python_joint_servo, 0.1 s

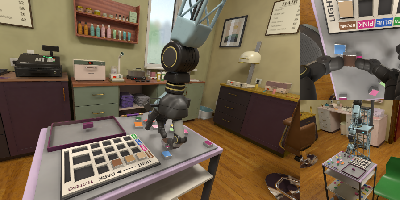R joints -28 39 -13 122 21 19 15, 590 156 59, 4 -1 -100, 96 -27 5, 20, tips 0 -24 158, 30 102 173, 0 20 160, -30 104 172. Torso joints 547. Base. Camera 301 490 329, 73 -62 -28, -62 -78 8
arm.servo_j([-0.488, 0.679, -0.226, 2.124, 0.358, 0.333, 0.253])
arm.gripper.move(0.020)
arm.move_thumb(0.000, -0.024, 0.158)
arm.move_index(0.030, 0.102, 0.173)
arm.move_middle(0.000, 0.020, 0.160)
arm.move_ring(-0.030, 0.104, 0.172)
torso.move(0.547)
base.move(0.000, 0.000, 0.000)

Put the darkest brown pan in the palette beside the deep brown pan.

arm.servo_j([-0.590, 0.705, -0.248, 2.063, 0.354, 0.364, 0.325])
arm.gripper.move(0.006)
arm.move_thumb(0.000, -0.020, 0.156)
arm.move_index(0.030, 0.101, 0.173)
arm.move_middle(0.000, 0.015, 0.158)
